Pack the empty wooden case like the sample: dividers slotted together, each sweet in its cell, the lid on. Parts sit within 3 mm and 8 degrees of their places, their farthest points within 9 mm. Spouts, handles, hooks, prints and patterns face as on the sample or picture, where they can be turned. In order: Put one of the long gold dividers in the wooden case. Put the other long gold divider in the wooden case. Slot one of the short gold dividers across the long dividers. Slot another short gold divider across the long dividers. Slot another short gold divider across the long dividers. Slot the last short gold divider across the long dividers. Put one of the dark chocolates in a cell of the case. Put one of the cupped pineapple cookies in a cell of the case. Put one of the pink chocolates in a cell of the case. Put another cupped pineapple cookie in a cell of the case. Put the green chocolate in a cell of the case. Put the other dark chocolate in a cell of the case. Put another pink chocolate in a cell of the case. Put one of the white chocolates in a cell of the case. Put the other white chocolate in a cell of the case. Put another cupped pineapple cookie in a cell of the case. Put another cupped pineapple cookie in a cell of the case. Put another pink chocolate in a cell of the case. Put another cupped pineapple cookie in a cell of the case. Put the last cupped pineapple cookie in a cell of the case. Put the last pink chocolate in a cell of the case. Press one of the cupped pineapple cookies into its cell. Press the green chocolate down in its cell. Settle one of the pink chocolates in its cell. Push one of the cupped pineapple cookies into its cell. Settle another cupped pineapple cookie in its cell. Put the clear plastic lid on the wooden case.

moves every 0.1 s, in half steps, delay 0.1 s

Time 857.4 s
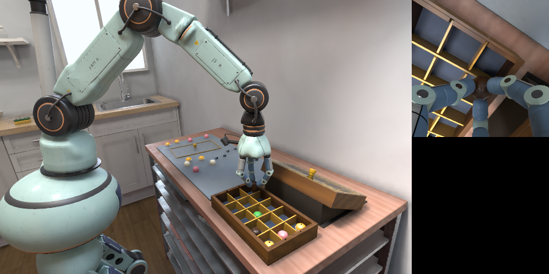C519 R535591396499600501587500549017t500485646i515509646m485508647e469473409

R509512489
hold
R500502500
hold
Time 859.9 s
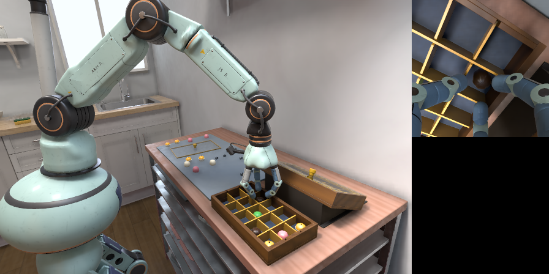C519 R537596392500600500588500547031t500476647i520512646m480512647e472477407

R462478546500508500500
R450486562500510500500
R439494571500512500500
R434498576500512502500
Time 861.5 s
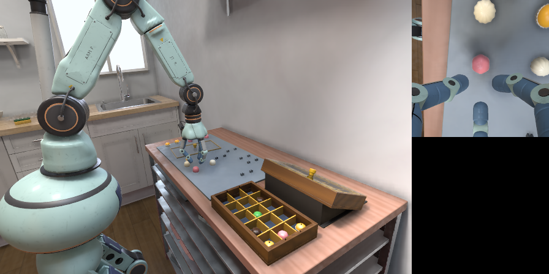C519 R488593451500600499599500516031t500477647i520512646m480512647e446456435

R498510504
hold
hold
R500508500500502500500
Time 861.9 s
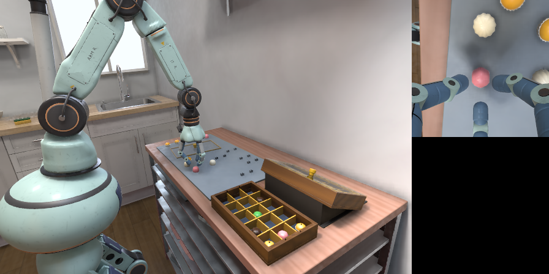C519 R487596452500600500599500516031t500477647i520512646m480512647e447457436

R500516500500504500500
R500522500
R502522500
R500518500
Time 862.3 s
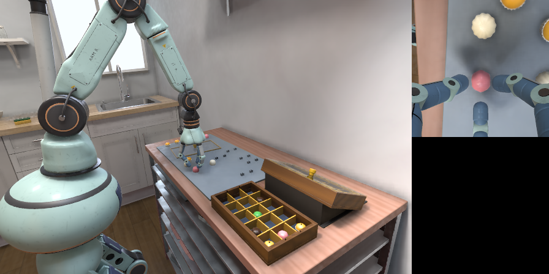C519 R487599452500600500599500514031t500477647i520512646m480512647e449459437

R500514500
hold
hold
hold
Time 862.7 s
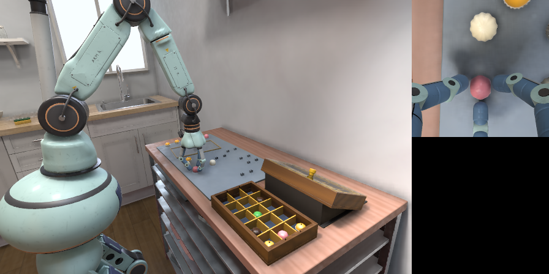C519 R487602452500600500599500514031t500477647i520512646m480512647e452461438

Rt500505500i496497500m504497500
hold
Rt500505500m504497500
Rt500505500i496497500m505497500
Rt500505500i496498500m505498500
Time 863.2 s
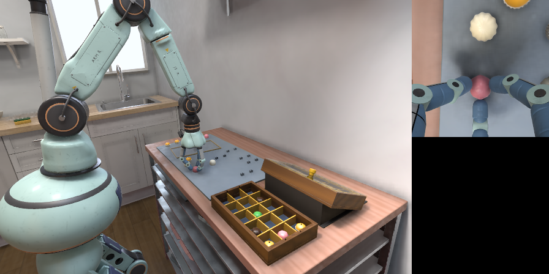C519 R487602452500600500599500514022t500481647i516510646m483509647e451461438

Rt500503500i496498500m505498500
Rt500502498i497498498m504498498
Rt500505497i493496496m508495496
Rt500506497i492495495m508495495
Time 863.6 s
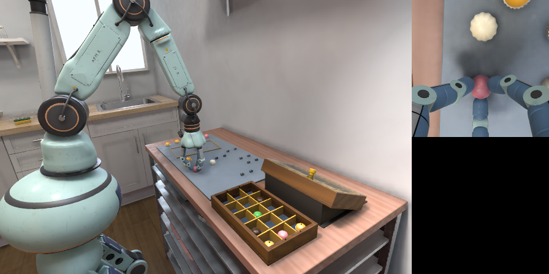C519 R487602452500600500599500514018t500483647i515509647m485509648e451461438

Ri493496496m507496496
hold
hold
hold
hold
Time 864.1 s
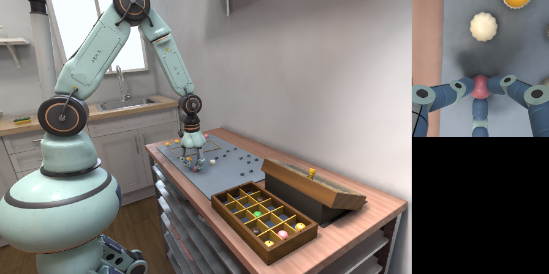C519 R487602452500600500599500514017t500484646i515508646m486508647e451461438

R500498500
R500490500
R500480498
R505466495
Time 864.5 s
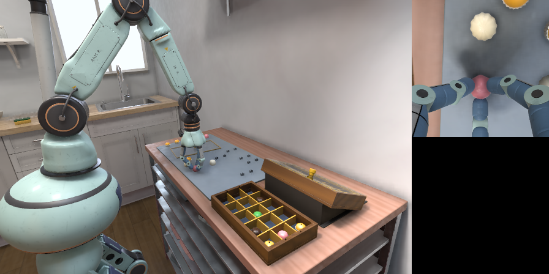C519 R487600452500600500599500514017t500484646i515508646m486508647e451460438

R512454485500498500500
R526456465500496500500
R541466445500492500500
R555480430500490500500
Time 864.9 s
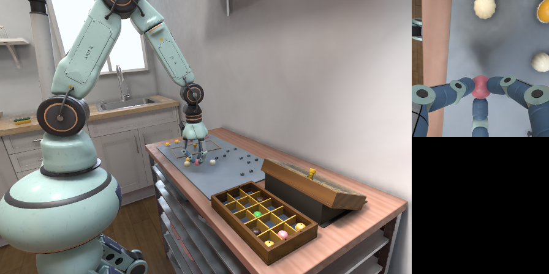C519 R491591447500600500599500516017t500484646i515508646m486508647e446456433

R562492419500490500500
R565500417500490500500
R565500415498490500500
R565500415498490500500
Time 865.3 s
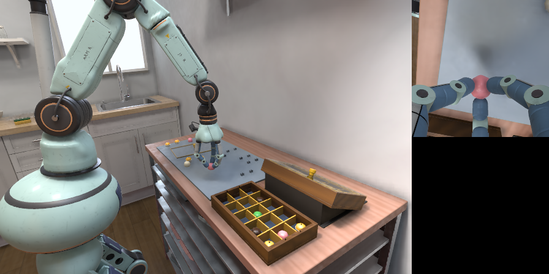C519 R506589427500600501597500525017t500484646i515508646m486508647e453459424

R565500415500490500500
R565500415500488500500
R565502415498488498500
R565502417498490498500
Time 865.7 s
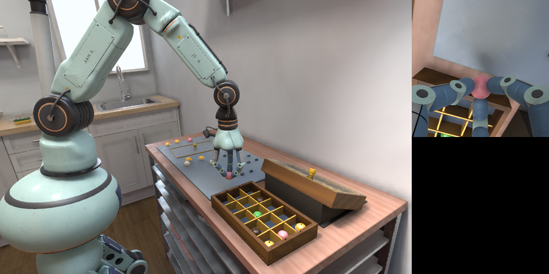C519 R519589410499600501595500532017t500484646i515508646m486508647e459463417

R565500415498490500500
R563500417498490500500
R565500415500490498500
R565502415500490498500
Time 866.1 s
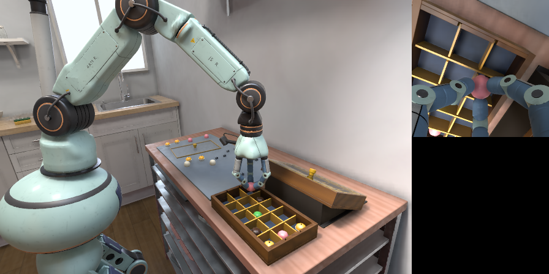C519 R533589392499600500592501540017t500484646i515508646m486508647e467471408

R560504421498490498500
R553508432498492498500
R541512445500494500500
R526514467500496500500
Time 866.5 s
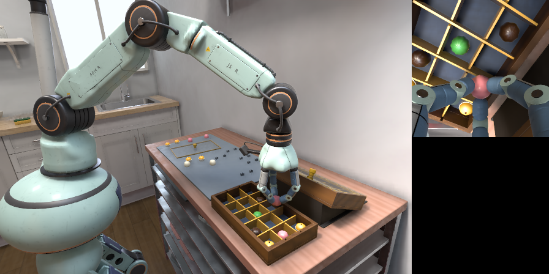C519 R546591375500600500589500546017t500484646i515508646m486508647e474482399

R514514484
R505508495
hold
hold
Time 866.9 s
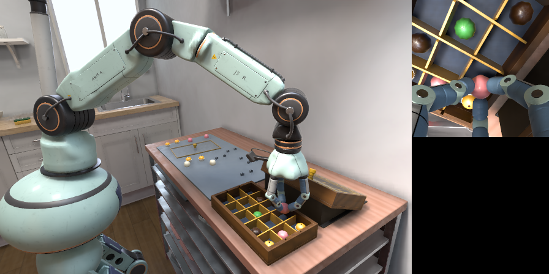C519 R548593372500600500588500547017t500484646i515508646m486508647e477488395

hold
R502512500500506500500
R502520500500510500500
R502522500500508500500
R500516502i493497497m507495496
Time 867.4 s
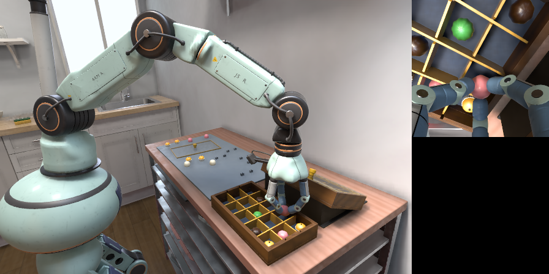C519 R548595372500600500590500544017t500484646i515508646m486508647e477489395

R500508502
R500504500
hold
hold
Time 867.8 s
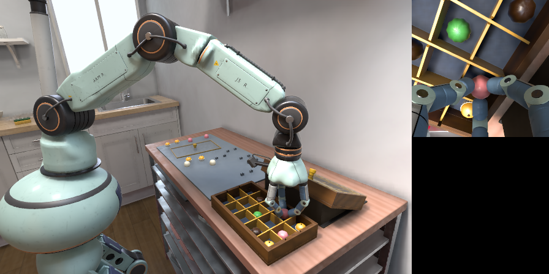C519 R549598372500600500591500542017t500484646i515508646m486508646e478490395

Rt500504498i495497498m505497497
Rt500501499i498499499m502499499
Rt500499500i501501500m499501500
Rt500497500i503502500m497502500
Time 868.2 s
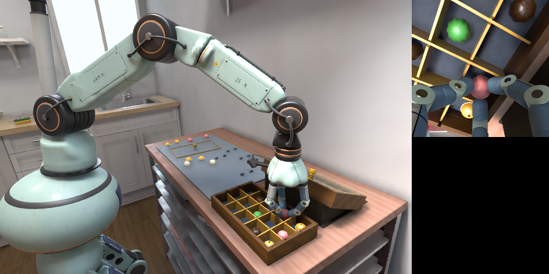C519 R549598372500600500591500542018t500483646i515509646m485508646e478490395

Rt500495500i504503500m495503500
R500500500t500494500i505503500m494503500
Ri503502500m494503500
Rm495503501
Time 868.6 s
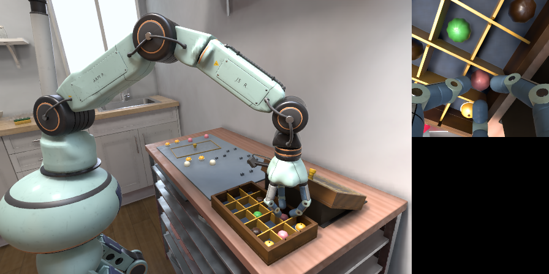C519 R549597372500600500591500542026t500479646i519511646m482510646e478490395

R500500500t500496501m495503501
R500492500i502501501
R498482502t500496501m496503502
R492474513t500500501i501500501m500501501
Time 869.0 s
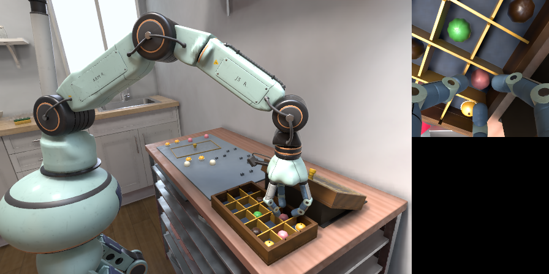C519 R548596372500600500591500542033t500476647i520512646m478512646e478490395

R486472533t500501500m502499500
R473478557500498500500i499500500
R465486574
R459492588
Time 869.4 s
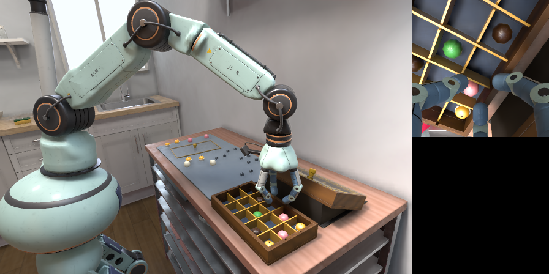C519 R544591381500600500590500543032t500476647i521512647m479512647e475483400

R454496595500498502500
R454500595
R454500595500498500500
R456500593
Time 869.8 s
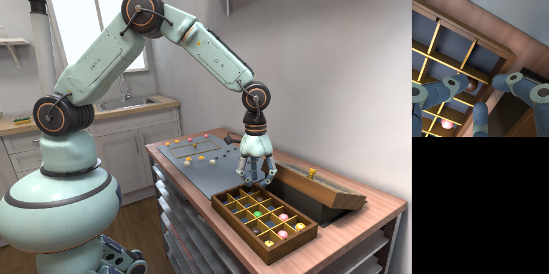C519 R534591402500600500590500544032t500476647i520512647m479512647e469473410

R454500595502498500500
R456500595502496500500
R456498595
R454500595500498502500
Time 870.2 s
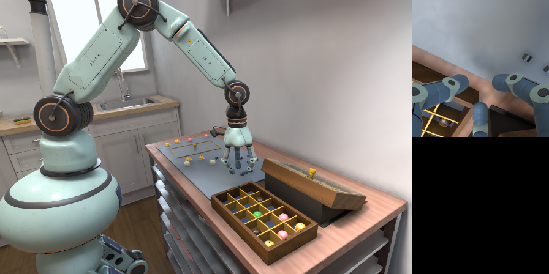C519 R524591422501600500589500546032t500476647i520512647m479512647e463467421

R454500595
R454500593502498500500
R454500593502498500500
R456502593500498500500
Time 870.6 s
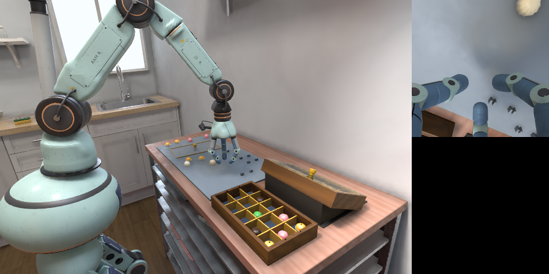C519 R514591443500600500588500547032t500476647i520512647m479512647e458464430

R458506592
R464512576502498500500
R471520559
R484522534
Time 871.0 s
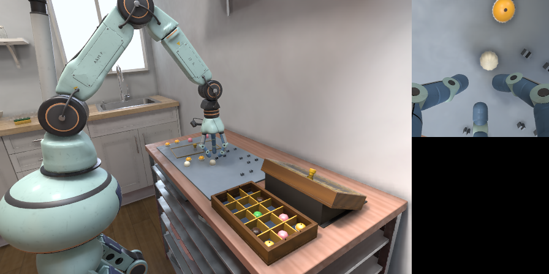C519 R504593463501600500588500548032t500476647i520512647m479512647e454464441

R494518515
R499510506
hold
hold
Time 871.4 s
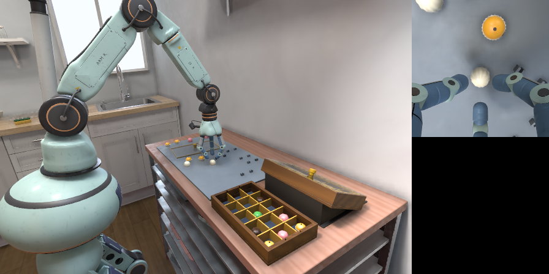C519 R504596465500600500588500548032t500476647i520512647m479512647e455465442

hold
R500508500500512502500
R500516500500524502500
R500522500498522500500
R500524500500514500500
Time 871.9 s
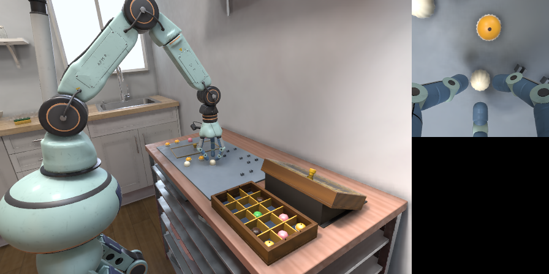C519 R504598465500600500592500538032t500476647i520512647m479512647e456466443

R500520500
R500512500
R500506500
hold
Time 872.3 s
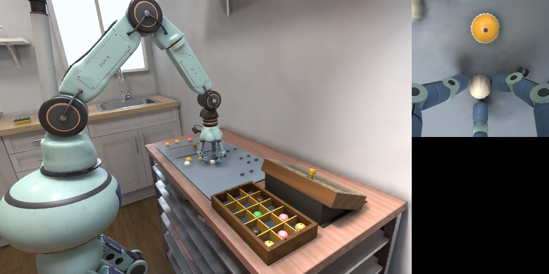C519 R504602466499600500594500534032t500476647i520512647m479512647e458469444

hold
Rt500505500i495497500m504497500
hold
Rt500505500i495497500m504498500
Rt500505500i495497500m505498500
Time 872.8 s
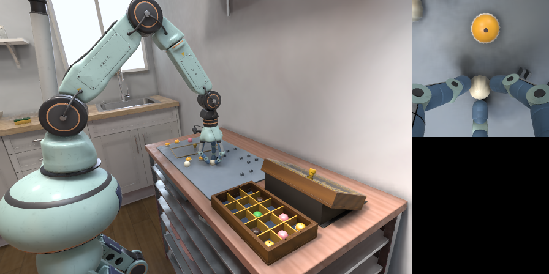C519 R504602466499600500594500534022t500481647i516510647m483510647e458469444

Rt500505500i495497500m505498500
Rt500501500i499499499m505497500
Rt500503498i496497497m503498498
Rt500506497i491495495m507496496
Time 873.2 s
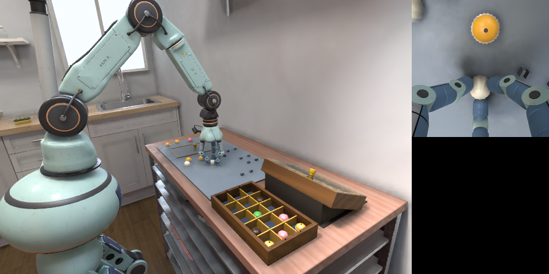C519 R504602465499600500594500535019t500482647i515509648m485509648e458469444

Rt500506497i493496496m505497496
Rt500505498i493496497m505497497
hold
Ri494496498
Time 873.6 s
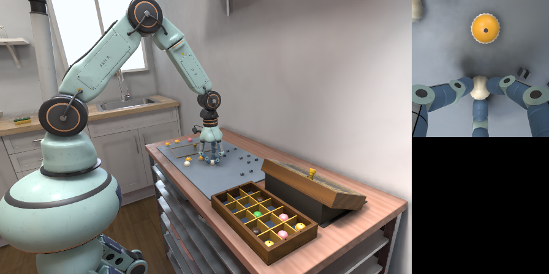C519 R504602466499600500594500535018t500483647i514508647m485509646e458469444

hold
hold
R500498500
R500490500
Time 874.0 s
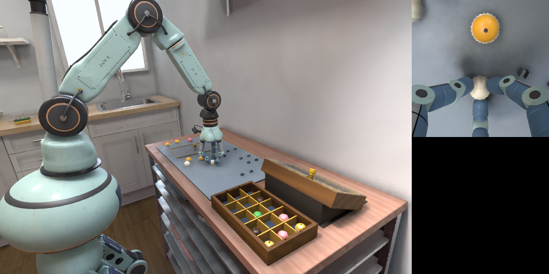C519 R504602466499600500594500535018t500483647i514508647m485509646e458469444

R500480498
R503464492
R508452481
R519456458500498500500
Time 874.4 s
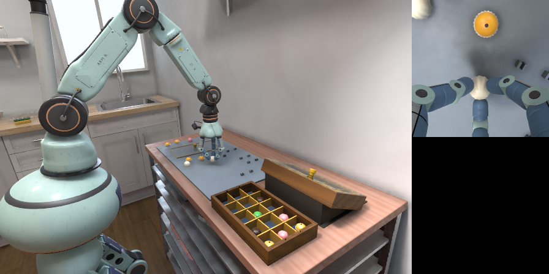C519 R504596464500600500594500535018t500483647i514508647m485509646e456466442

R532468433500496500500
R541482414500496500500
R544494407498496500500
R544498403498496500500
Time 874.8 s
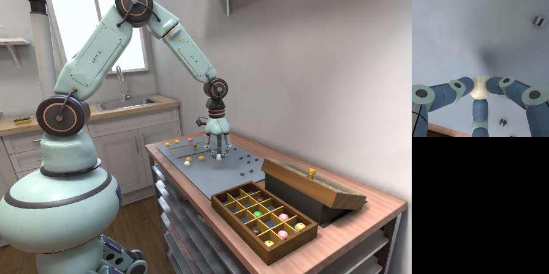C519 R512590449500600501593500537018t500483647i514508647m485509646e455462434

R546500403500496500500t500506497i493495496m505496497
R546500401500496500500
R544500403498494500500m506496497
R546500401
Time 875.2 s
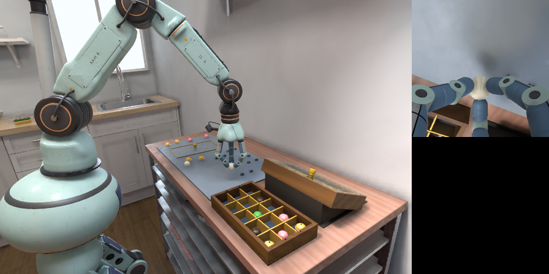C519 R522590427499600501592500540017t500483646i514508647m485508646e460465425

R546500401500496500500t500507498i493494496m507496497
R546500401500496498500
R546502401498496498500
R544502403498496500500t500507497
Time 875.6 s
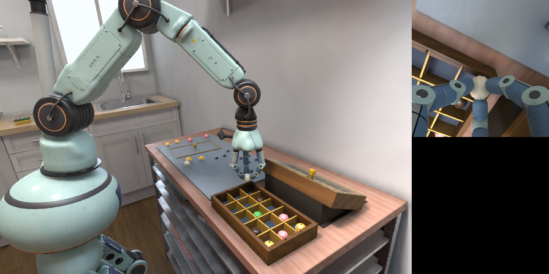C519 R533590402500600501590500544017t500483647i514508647m485508646e467471412

R544502407498494500500
R538506418
R530512435500498498500
R519514458
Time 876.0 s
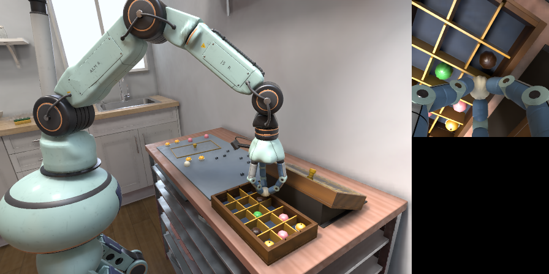C519 R541591385500600501589500546017t500483647i514508647m485508646e473479403

R511514479
R505510493
R500504498498500500500
hold
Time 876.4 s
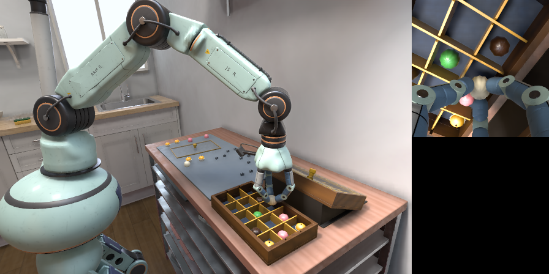C519 R543593382500600500589500547017t500483647i514508647m485508646e474481401

hold
R502510502
R506520503
R504522502
